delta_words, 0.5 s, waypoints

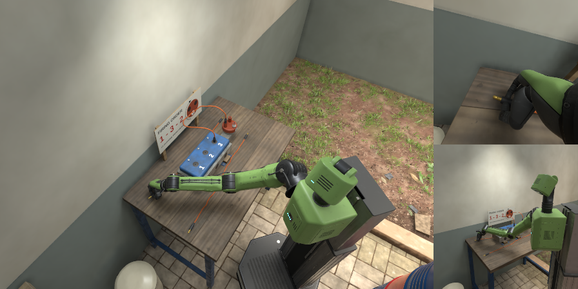R -331 1374 726, -26 94 -22, -67 -1 74, 2, tips 18 34 106, 18 59 107, 7 44 64, -10 43 57. Base. Camera 1389, 1 78 62, 100 -1 0

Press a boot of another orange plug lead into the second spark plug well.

R right 23 up 77 away 45 tipaway 17 ccw 11 close 2t502515492i503485490m500501498r500501498 B500500500
